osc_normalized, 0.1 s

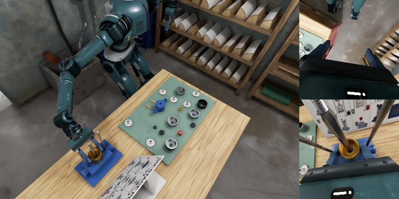R 259 -805 107, 72 -19 -67, -26 -97 0, 58. L 271 97 273, 0 0 -100, 0 100 0, 110. Base. Camera 599 -1000 937, -23 56 -79, 91 41 2

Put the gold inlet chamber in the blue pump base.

[-0.001, 0.002, -0.011, 0.000, 0.000, 0.000, 0.12, 0.000, 0.000, 0.000, 0.000, 0.000, 0.000, -1.00, 0.000, 0.000, 0.000]
